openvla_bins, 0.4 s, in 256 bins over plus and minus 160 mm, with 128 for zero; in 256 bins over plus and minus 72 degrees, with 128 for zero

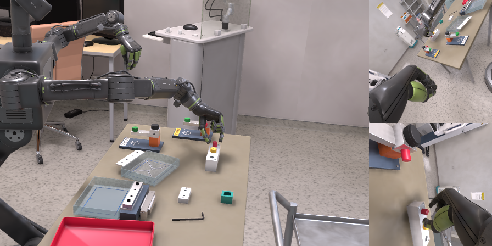R 109 59 1740, 17 97 -19, 93 -9 35, 19, tips 15 23 124, 15 71 125, 6 43 74, -10 40 66, -21 39 60. L -244 -247 2105, -5 93 37, -77 -27 58, 0, tips 15 -42 124, 24 -50 125, 6 -50 125, -10 -41 60, -21 -40 55. Base. Camera 759, 5 -93 -37

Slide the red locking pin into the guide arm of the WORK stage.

128 134 131 128 128 128 51 128 128 128 128 128 128 128 128 128 128 128 128 128 128 128 128 128 128 128 128 128 1 128 128 128 128 128 128 128 128 128 128 128 128 128 128 128 128 128 128
